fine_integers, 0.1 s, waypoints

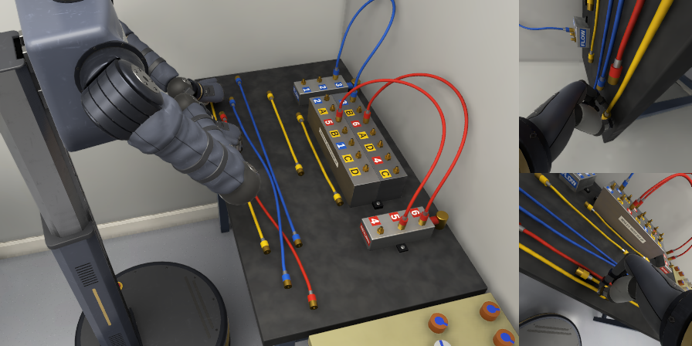R 345 60 899, -1 -3 -100, 98 -19 0, 0, tips 14 39 125, 18 50 125, 6 44 73, -10 40 65, -21 39 58. L 398 354 863, 11 67 -73, -99 16 0, 10, tips 15 -29 124, 15 -64 125, 7 -44 74, -10 -40 66, -21 -39 60. Base. Camera 8 -914 1888, 28 63 -72, 91 -41 0
34515,5987,89915,24056,19908,-394,0,1419,3862,12457,1790,4998,12521,648,4361,7322,-998,4048,6491,-2100,3945,5846,39774,35448,86306,-16218,19035,6383,1000,1452,-2890,12420,1538,-6428,12506,658,-4352,7442,-974,-4001,6580,-2107,-3891,5972,0,0,0

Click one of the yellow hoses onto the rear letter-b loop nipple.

34506,6016,89865,24064,19884,-492,0,1425,4176,12364,1778,5194,12518,573,4345,7333,-1003,4045,6504,-2097,3953,5821,39797,35504,86286,-16218,19037,6389,650,1552,-3290,12420,1538,-6128,12506,653,-4339,7395,-984,-4028,6526,-2083,-3883,5977,30,1,5
